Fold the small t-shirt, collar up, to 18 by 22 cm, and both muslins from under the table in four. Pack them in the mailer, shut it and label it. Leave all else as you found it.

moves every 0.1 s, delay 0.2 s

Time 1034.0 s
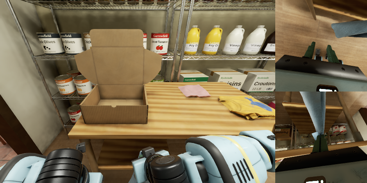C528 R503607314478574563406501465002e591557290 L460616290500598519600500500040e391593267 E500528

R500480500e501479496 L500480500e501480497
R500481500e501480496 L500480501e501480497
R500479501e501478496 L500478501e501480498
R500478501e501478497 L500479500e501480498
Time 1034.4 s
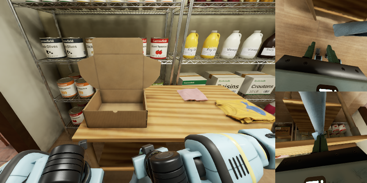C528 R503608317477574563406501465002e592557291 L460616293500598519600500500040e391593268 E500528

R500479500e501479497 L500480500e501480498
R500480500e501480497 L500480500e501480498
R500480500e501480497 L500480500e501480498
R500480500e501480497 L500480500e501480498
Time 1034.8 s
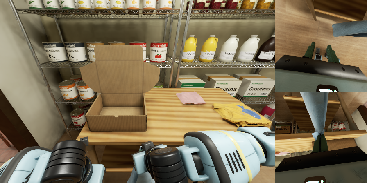C528 R503608319478574563406501465002e592557292 L460616296500598519600500500040e392593270 E500528

R500478500501500500500e501478497 L500478500e501480498
R500477500e500477497 L500478500e501479498
R500478500e501477496 L500479500e501479498
R500480500e501479496 L500480500e500479497
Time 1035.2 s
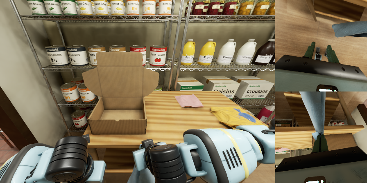C528 R503607322477574563406501465002e592557293 L460616298500598519600500500040e392594271 E500528

R500479500e501478496 L500479500e501478497
R500478500e500477496 L500478500e501478497
R500479500e500477495 L500479501e500478496
R500479500e500476495 L500479501e500477495
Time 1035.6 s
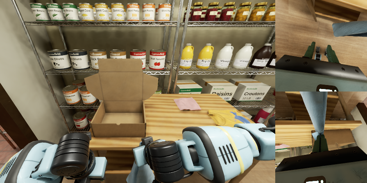C528 R503608325478574564406501465002e592557295 L460616301500598519600500500040e392594273 E500528

R500479500e500475494 L500479500e500476494
R500477500e500474493 L500477500501500500500e500474494
R499478500e500474492 L500478500e500474493
R500479500e500474491 L500479500e500474492
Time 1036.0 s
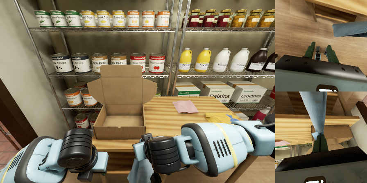C528 R503609330478574564406501465002e592557297 L460617306500598519600500500040e393594276 E500528

R500479500e500474490 L500479500e500474491
R500478499e499473489 L500479499e501473491
R500481499e499474488 L500481499e501475489
R500485499e498476487 L500485499e501476488
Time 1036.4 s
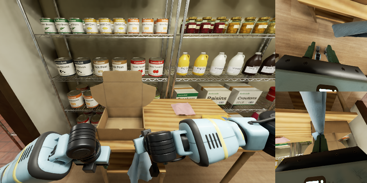C528 R503611338478574564406501465002e591557300 L460620314500598519600500500040e393595280 E500528

R500489500e498480486 L500488500499500500500e501478487
R500493500e499487489 L500492499e502485490
R500497499499500501500e500494493 L500496499e502494493
R500502499e500500498 L500501499499500500500e502501497
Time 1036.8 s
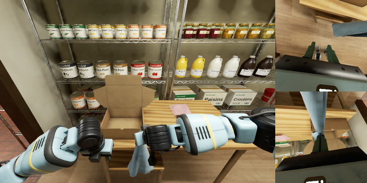C528 R503615348477574564406501465002e590557305 L460623324500598519600500500040e393595285 E500528

R500499500500500500500 L500499501
hold
L500498500
hold
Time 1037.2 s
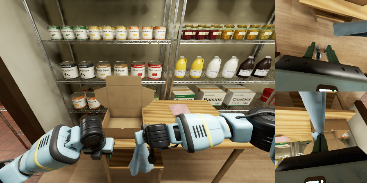C528 R503617348477575562406501465002e590558305 L460625324500598517600500500040e394596285 E500528

hold
hold
R500493501498502502500
R501488501495504505500
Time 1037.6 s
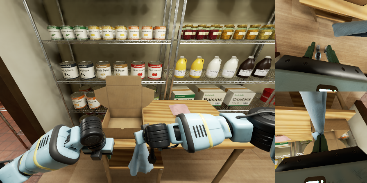C528 R503617348477575563406501465002e590558305 L460625324500598518600500500040e394596285 E500528

R503481501493507507500
R503478501491509509500
R503475502490509510500
R503475502490509511500
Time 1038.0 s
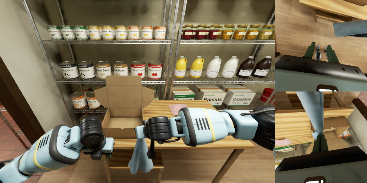C528 R504610348476578557404488475002e593556304 L460624324500598518600500500040e394596285 E500528

R503476501490510511500
R503477501489510510500
R502476502489510510500
R502476502490510510500
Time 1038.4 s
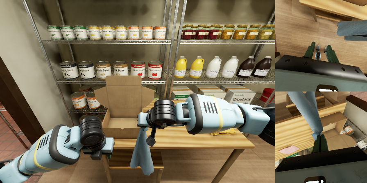C528 R505600349471583548405471492002e596553303 L460624324500598518600500500040e394596285 E500528

R503477501490510510500
R503477501490509511500
R502477501490509511500
R502477501490510510500
